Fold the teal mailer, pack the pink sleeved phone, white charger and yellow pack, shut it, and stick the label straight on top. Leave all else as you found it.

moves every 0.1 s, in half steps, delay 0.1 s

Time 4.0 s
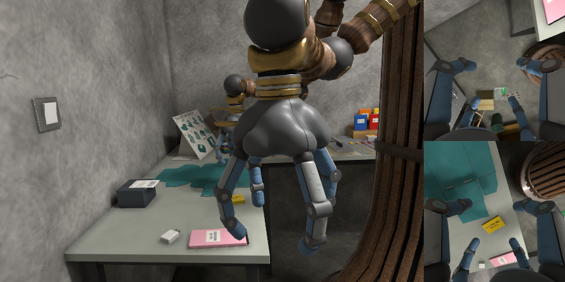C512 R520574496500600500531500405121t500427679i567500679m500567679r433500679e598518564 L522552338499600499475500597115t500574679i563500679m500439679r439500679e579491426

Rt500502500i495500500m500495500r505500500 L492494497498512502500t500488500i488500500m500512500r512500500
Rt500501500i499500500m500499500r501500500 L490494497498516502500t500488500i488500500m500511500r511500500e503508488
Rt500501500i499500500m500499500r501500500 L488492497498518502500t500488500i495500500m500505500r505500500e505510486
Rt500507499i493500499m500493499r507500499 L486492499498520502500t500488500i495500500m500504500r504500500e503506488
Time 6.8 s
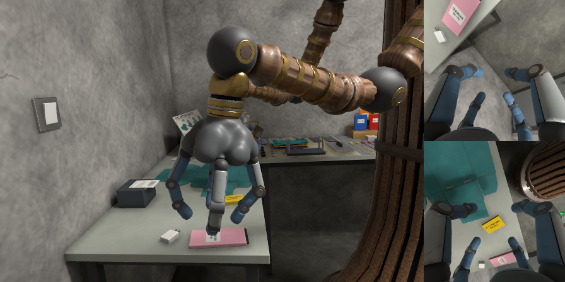C512 R520574496500600500531500405108t500437679i564500679m500564679r436500679e598518564 L495560359478597504598522501070t500545679i545500679m500455679r455500679e602514405

L507508486520504525500e534520470
L507502482520502527500e536520472
L507494478520498527500e536520474
L510488477522496530500e538518476
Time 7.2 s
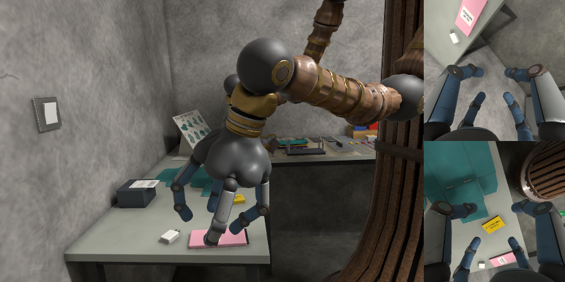C512 R520574496500600500531500405108t500437679i564500679m500564679r436500679e598518564 L496561357461590519592540502070t500545679i545500679m500455679r455500679e611519399

L514484477520496529500e540518477
L514478477520496529500e542516479
L516472477520498531500e541516481
L517466479518498533500e541514483
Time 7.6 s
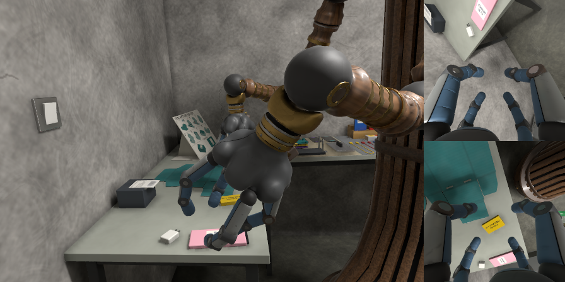C512 R520574496500600500531500405108t500437679i564500679m500564679r436500679e598518564 L497558354445578529583555510070t500545679i545500679m500455679r455500679e618522396

L519464481516500533500e541514483
L517460487514504533500e539512483
L516458493512506533500e537510484
L516458501510508533500e533508486
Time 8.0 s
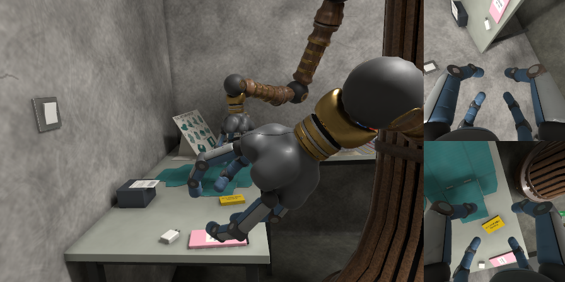C512 R520574496500600500531500405108t500437679i564500679m500564679r436500679e598518564 L500548350427556538565574517070t500545679i545500679m500455679r455500679e630526392

L513460509506512532500e529506488
L509466515502514532500e523504488
L507468516502512530500e519504489
L509472521500512528500e517504491
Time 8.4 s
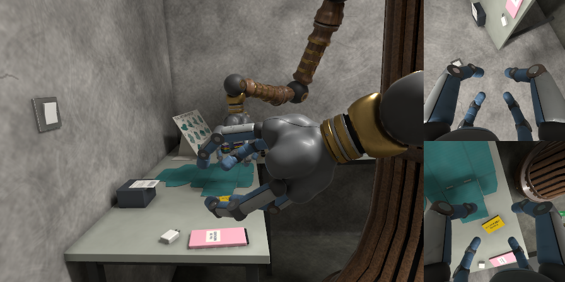C512 R520574496500600500531500405108t500437679i564500679m500564679r436500679e598518564 L502540353419537547548587514070t500545679i545500679m500455679r455500679e636527389

L510472523500512528500e517502491
L510472523500512528500e515502491
L511474521500510528500e515502493
L513472519500508528500e514502495
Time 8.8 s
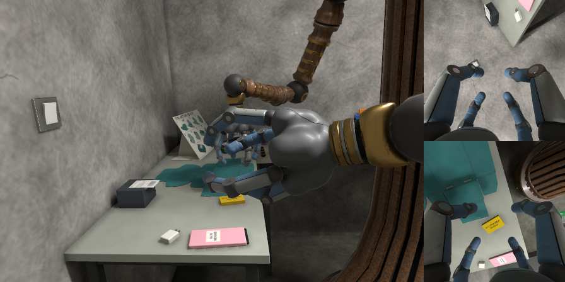C512 R520574496500600500531500405108t500437679i564500679m500564679r436500679e598518564 L503533358418520554530595511070t500545679i545500679m500455679r455500679e641528388

L513470519500508530500e512502495
L511466519500506530500e508502495
L507462518500506528500e507500492
L501452518498506530500e499496484
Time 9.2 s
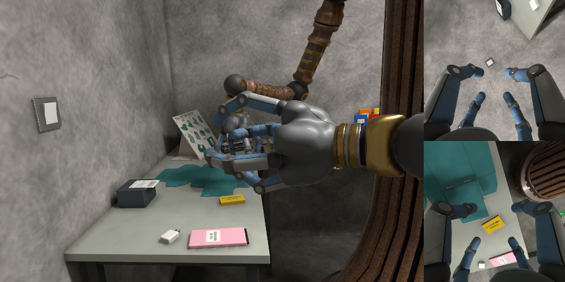C512 R520574496500600500531500405108t500437679i564500679m500564679r436500679e598518564 L505527362418504557511599509070t500545679i545500679m500455679r455500679e643529388

L493440518494508530500e490494475
L483426519488512529500e479490460
L474414522482516527500e468484444
L472416526476518522500e464476435
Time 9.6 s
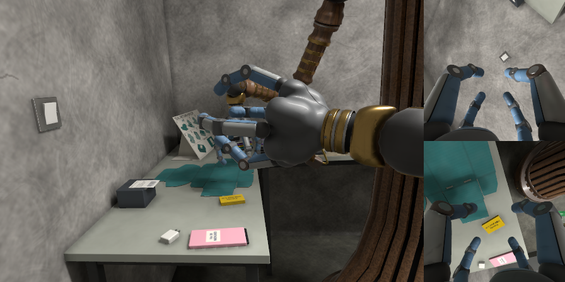C512 R520574496500600500531500405108t500437679i564500679m500564679r436500679e598518564 L503513366423490563490599504070t500545679i545500679m500455679r455500679e642528383

L476424526473518518500e462472433
L480432525473516514500e464470433
L482440527473516510500e466468434
L486448525471516508500e466464434
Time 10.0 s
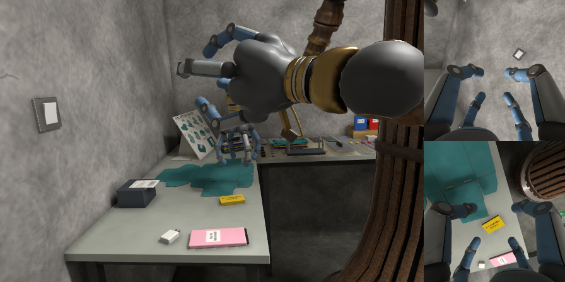C512 R520574496500600500531500405108t500437679i564500679m500564679r436500679e598518564 L497495373434494575474595485070t500545679i545500679m500455679r455500679e633520366

L490456523471516508500e468462436
L493462522471514508500e472462438
L497468520472514506500e474460438
L501474518472514504500e476456440
